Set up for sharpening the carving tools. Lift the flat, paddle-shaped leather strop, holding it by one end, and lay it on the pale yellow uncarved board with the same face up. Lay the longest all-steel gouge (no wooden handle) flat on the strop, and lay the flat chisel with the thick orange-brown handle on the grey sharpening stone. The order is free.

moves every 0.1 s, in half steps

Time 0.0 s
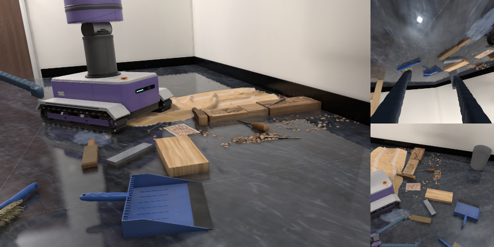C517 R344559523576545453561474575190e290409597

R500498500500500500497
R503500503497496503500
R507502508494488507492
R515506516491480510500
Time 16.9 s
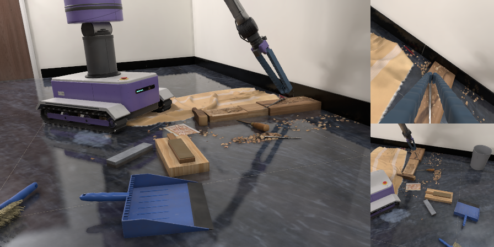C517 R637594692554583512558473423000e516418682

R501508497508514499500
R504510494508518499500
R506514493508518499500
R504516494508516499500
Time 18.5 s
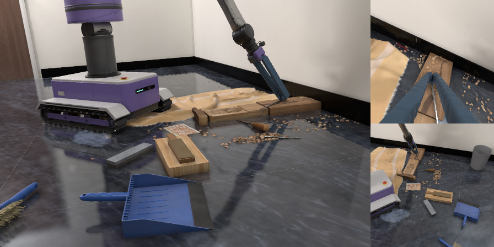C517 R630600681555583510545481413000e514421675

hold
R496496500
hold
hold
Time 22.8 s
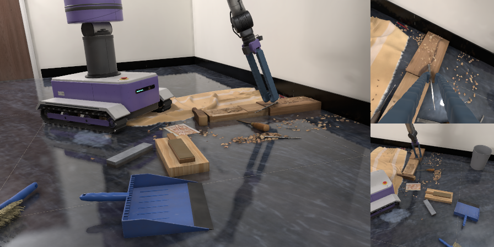C517 R605596655535594504551485415023e520400661

R468500479505476513504
R464500474504474516500
R461502468501476519500
R464502469497478520500
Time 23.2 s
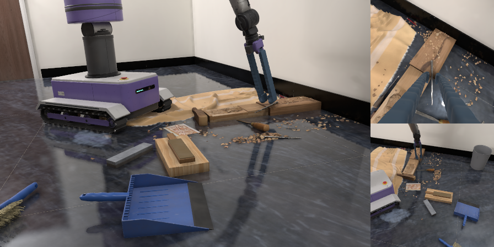C517 R600597652526596511563492423027e518402655

R468500470494480522500
R474498474489484522500
R483498483487488516503
R492498490487492512500
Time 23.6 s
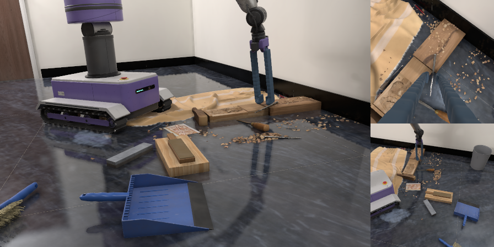C517 R596597647511599506572496431030e516408656

R496496495491498506500
R498498501
hold
hold
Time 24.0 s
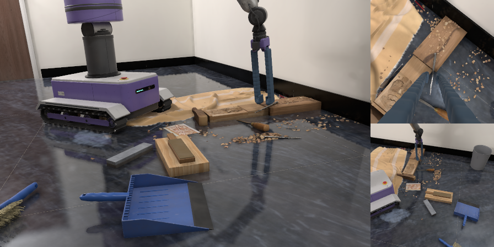C517 R595597647509599504572496431030e516410658

hold
hold
R501510497500500500495
R501522497
R501528497
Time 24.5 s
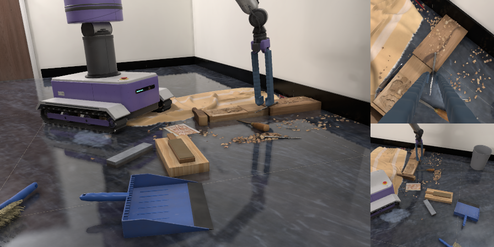C517 R595600647509600504572496431025e514415659

R504522499
R502520499
R502516499
R502508499
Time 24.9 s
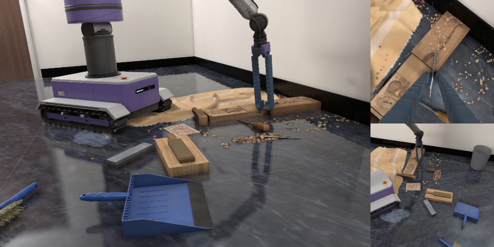C517 R596604647509600504572496431026e509425659

R500504500499502498474
R500504500
hold
hold
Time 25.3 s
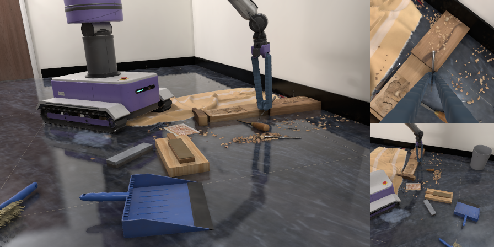C517 R596605646509600504572496430000e509425659

R501498502
R501480502
R501460502
R502446499
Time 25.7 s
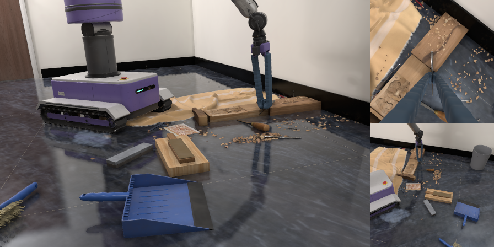C517 R596601646510599503571495430000e513416659

R496452500
R496470501
R498486501
hold
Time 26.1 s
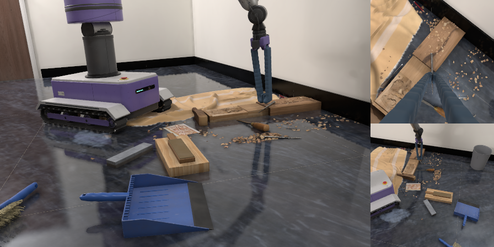C517 R596595647510599503571495430000e517407658

hold
R500502500500494500510
R499506498499488498521
R499512496497484499500
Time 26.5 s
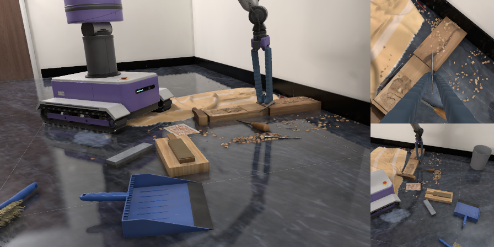C517 R596596646510599504574495433017e517409658

R499514496497482499506
R497518499497486499500
R500516500499492498500
R500518500500496500500
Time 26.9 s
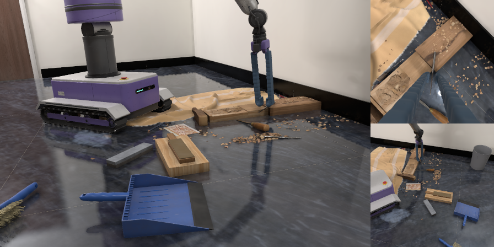C517 R595600646509599503581494441023e514415658

R500520500
R502518499499500498500
R502516499
R500508500
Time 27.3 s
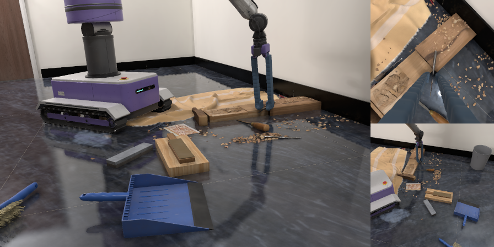C517 R595604646509600503581495442024e509424659

hold
hold
R502500499
R504496499499500498484
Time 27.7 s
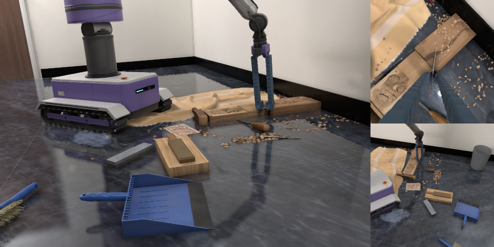C517 R596604646509600504581495442023e509424659

hold
hold
R500496500500500500497
R500494500500502500500
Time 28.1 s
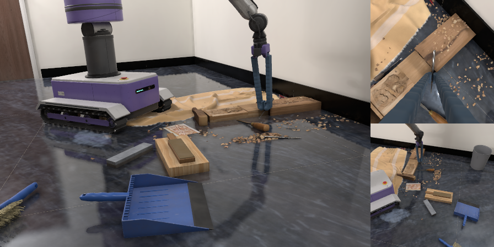C517 R596604646509599504581494442000e510424659

R496496501500506500500
R490494506500514500507
R485492510500520500500
R482492514498524501500
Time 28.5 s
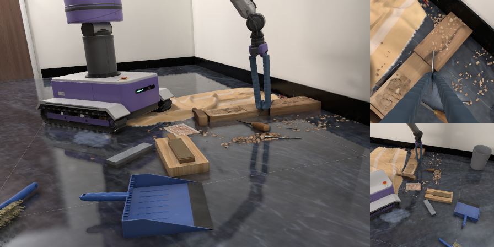C517 R594604647510599502574494433004e513418659

R475496519498532501500
R468496523500538500500
R466496529503540501500
R467496531503540501500
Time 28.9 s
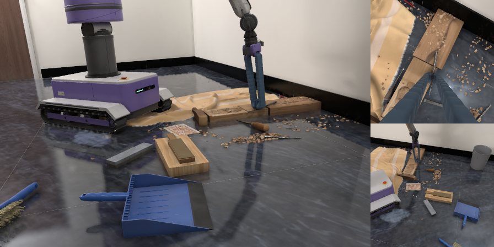C517 R588604652511599500552494415004e518408662

R468500528501536504500
R475500523501528504500
R483502516501520504500
R487504512501514502514
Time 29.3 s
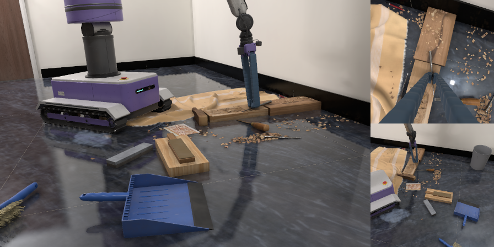C517 R583603656511599498535494407004e520403666

hold
hold
hold
R500494500498500501505
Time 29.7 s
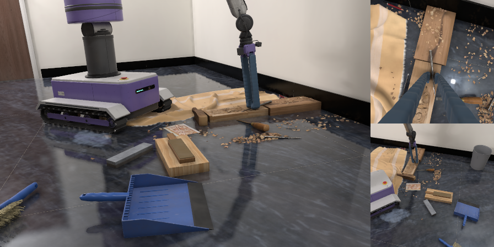C517 R583604657510599498534494406024e520404667

R502478499496502500500
R504464500495502498500
R510464498493500492500
R512480502493500488503
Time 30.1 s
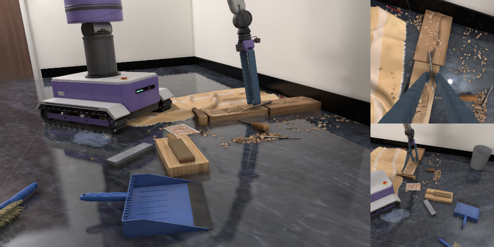C517 R584599657514599493533489406027e523397669

R518486508500498483500
R522490511506496483500
R526492511510500481500
R531492513511504480503
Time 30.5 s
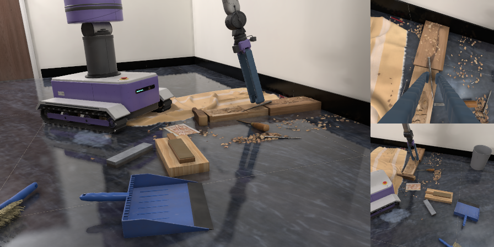C517 R589598659527596497531488406030e523394667

R532492511514502481500
R530492511517498483500
R527492513517494484500
R522494511514494488500
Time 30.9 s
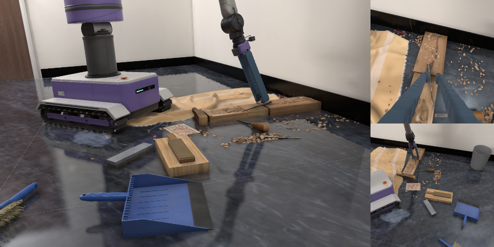C517 R596597661538592508532495405031e522396661

R516494508512496493500
R509496505509498496500
R504496500
R503496501502500499500
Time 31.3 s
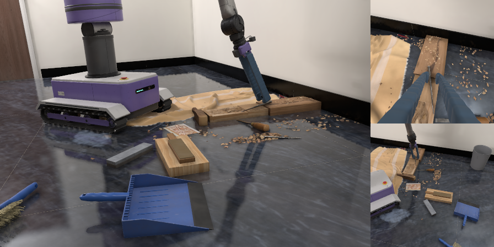C517 R597597662539591513533499406031e520398656

hold
hold
R498498501500496500500
R499498503500492500500
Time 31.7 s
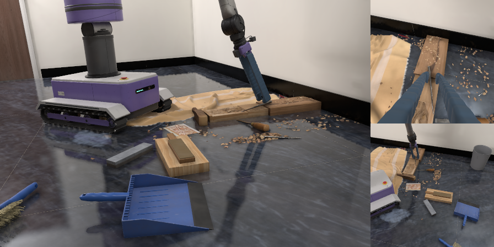C517 R597597662539591514535500406031e520398656

R498498505500488500500
R498498505500484500497
R496500506499482498500
R496502506499482498494
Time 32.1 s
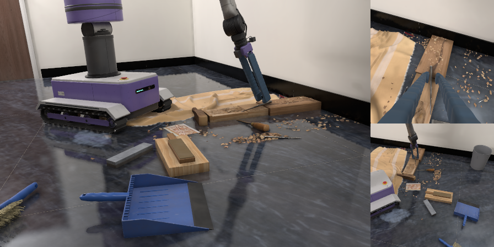C517 R597597664537591518545499411025e519400654

R497504508500484500500
R499510507501488502497
R497516503500492500500
R498522501
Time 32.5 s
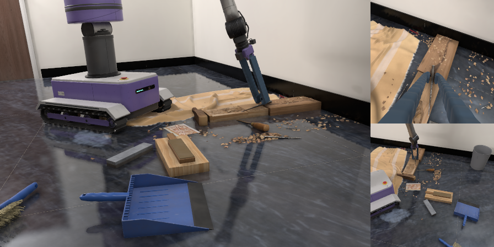C517 R596601665535591521553499415022e517404653

R500520500502500499500
R503518501
R504508499500500500500
hold
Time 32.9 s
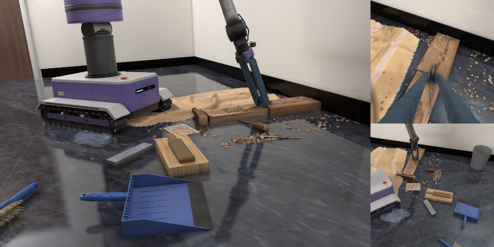C517 R596603665535591521553500415020e516408653

R501502502500500500479
hold
hold
hold
R499496503
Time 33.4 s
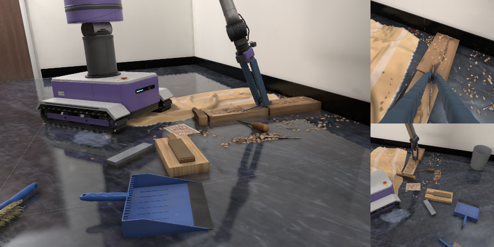C517 R597603664535591521552500415009e516408653

R499482503
R499462503
R498446501
R496448501
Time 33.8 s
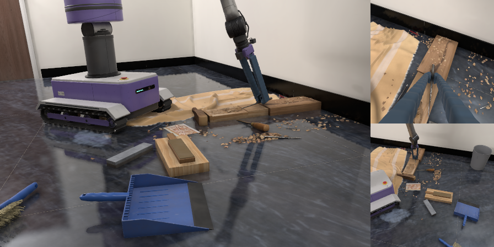C517 R597598665536591521552499415009e518401653

R498458501
R498472501
hold
hold
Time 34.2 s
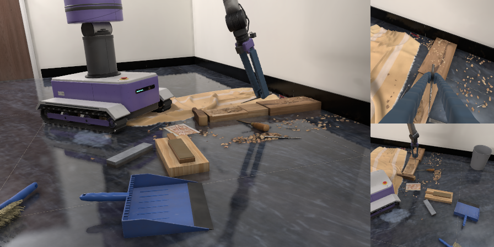C517 R596592665535591521552500415009e520395652

R500496500
hold
R494494491500502500500
R484494476501508502500
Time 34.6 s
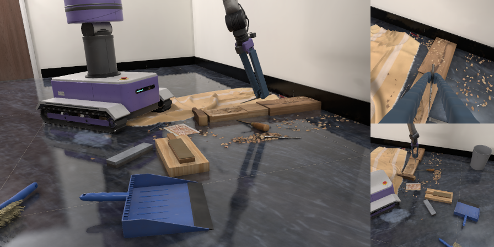C517 R596592663535591521551500414009e520395652

R469494456503514503500
R453492437504522505500
R440490416505528507500
R427488400504532509500
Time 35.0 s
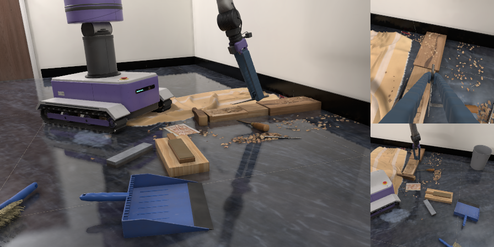C517 R586591648536592518535505407009e518391642

R421490394503534507500
R419488390503536507500
R418490388503538507500
R419490390502538506500
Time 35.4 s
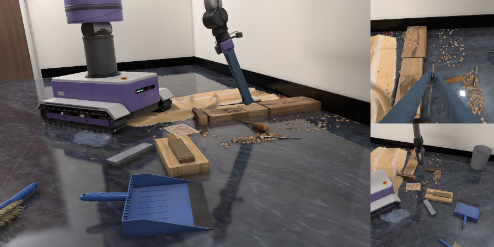C517 R568590624536593511508509401009e512386624

R420488388501540504500
R422488387500542504500
R420490388498542505500
R420490388497542503500
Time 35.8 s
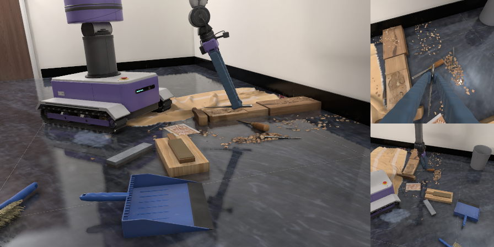C517 R551588600537593501478510403009e503382608

R422490387494542502500
R421488385493542505500
R422490387491542506500
R424488386491544506500
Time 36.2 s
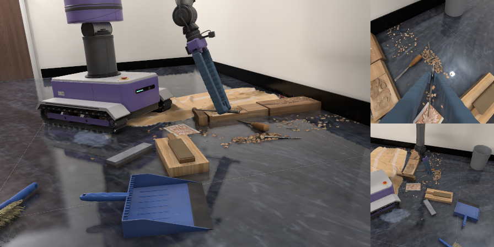C517 R534587576534593488450507414009e494380595

R422490387491544506500
R421488385492544507500
R421488385492542507500
R423488389491542506500
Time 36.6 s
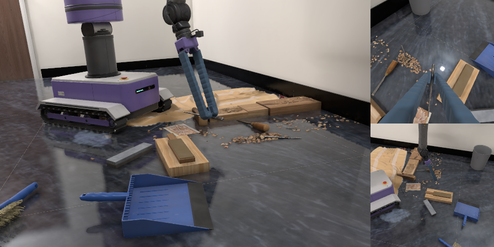C517 R517585552525594475425502433009e485378586

R423490389493544505500
R423490389495544504500
R430490395496542501500
R441494412498536501500
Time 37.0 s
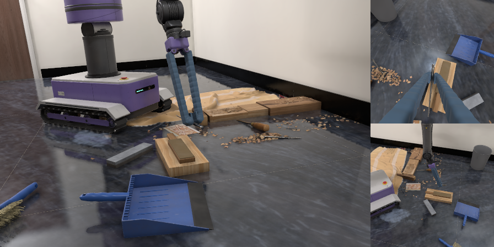C517 R501584529515594468409500459009e475377577

R449500426498530501500
R451506427497526499500
R457518437496518500500
R470534458
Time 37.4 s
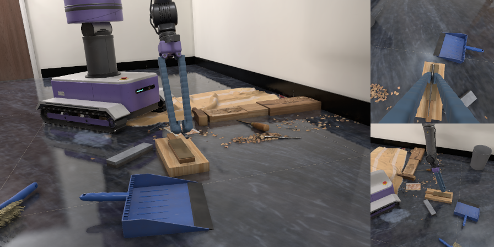C517 R491587515509594466403500474009e467382572

R485544478
R494548491
R501542497
R503532501
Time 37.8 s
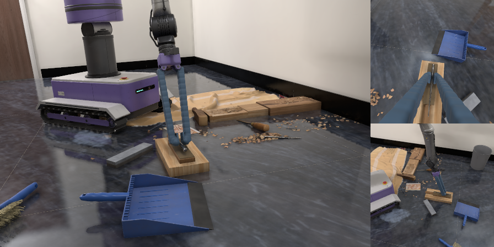C517 R490598513509593465403499474009e464393573

R501518502
hold
R500498500
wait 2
R500496500
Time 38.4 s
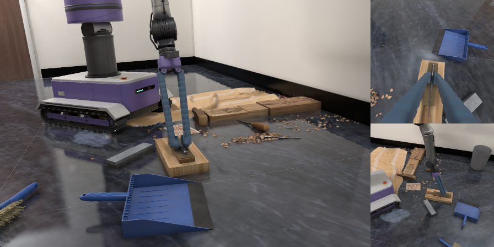C517 R490599513509593465403499474009e464396574

R500496500500502500510
R500496500500502500508
R500496500
hold
R500496500500500500507
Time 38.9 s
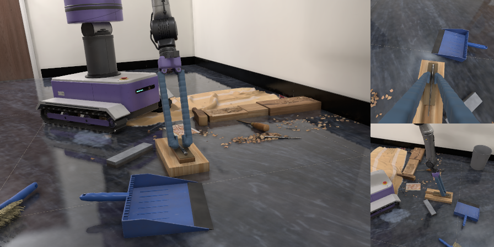C517 R490599513509593465403499475017e464396574

hold
hold
hold
R500494500
R500478500
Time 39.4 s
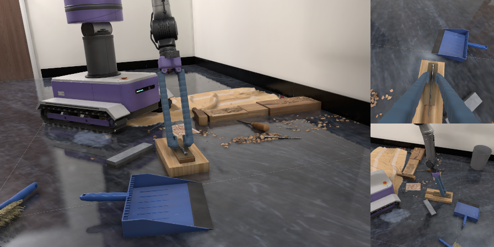C517 R490599513508593465403499475024e464396574

R503458503
R513438512
R526430528501500502503
R551436551503498501500
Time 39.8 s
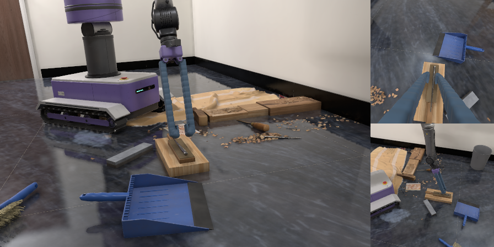C517 R493588516509593464403499475026e469384573

R572450572504496500507
R585470589504494500500
R593484596504494500505
R598494599
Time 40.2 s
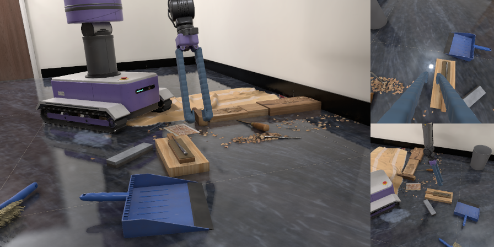C517 R510581534510594466404500471038e485376585

R600496598503496497505
R600498598503494497500
R599496596505494496504
R599496596504496494500
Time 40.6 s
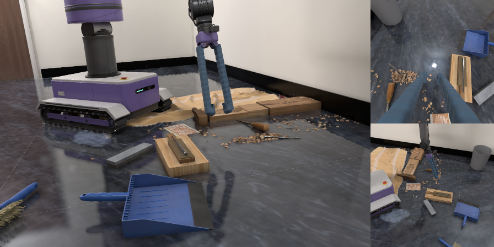C517 R531581555512594468405501469047e500376602

R600496598504496494504
R600498598504494494500
R602498597504492494507
R601502595503492492500
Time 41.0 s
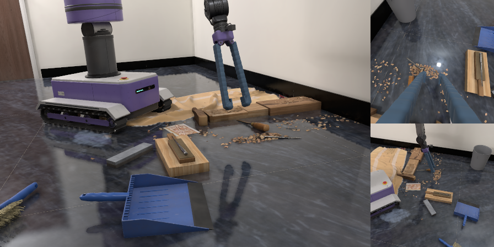C517 R553581576516594470406504465058e512377621

R598508592503494492500
R589524583503494492500
R577542573503494492500
R554560549503496490500
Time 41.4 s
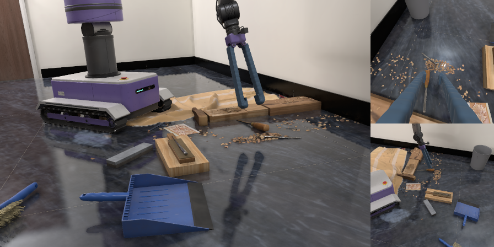C517 R571587595520594472408508462058e518384636

R535566527501496493503
R521556509
R513540499500498496500
R507518497
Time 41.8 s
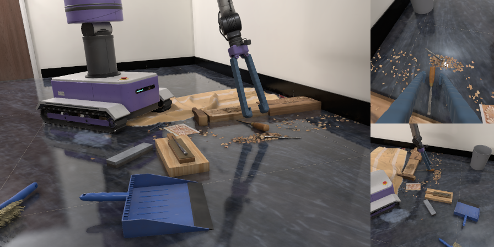C517 R575599599523593472409511461061e515398640

R504506499
hold
hold
hold
